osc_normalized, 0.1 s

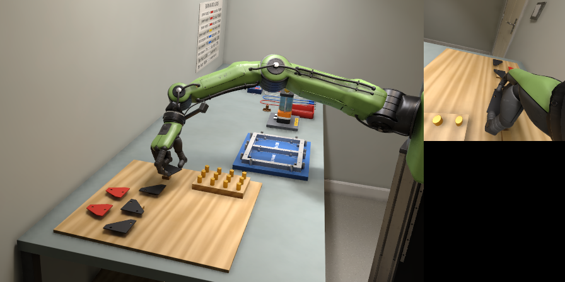R 478 -615 62, 0 28 -96, 100 -2 -1, 33, tips 15 14 110, 15 79 111, 6 45 65, -10 42 57. Base. Camera 1360 61 592, -79 -50 -36, -56 83 7

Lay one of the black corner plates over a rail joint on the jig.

[0.055, 0.135, 0.008, -0.003, -0.005, 0.090, 0.64, 0.000, 0.000, 0.000, 0.000, 0.000, 0.000, 0.000, 0.000, 0.000, 0.000, 0.000, 0.000, 0.000, 0.000, 0.000]
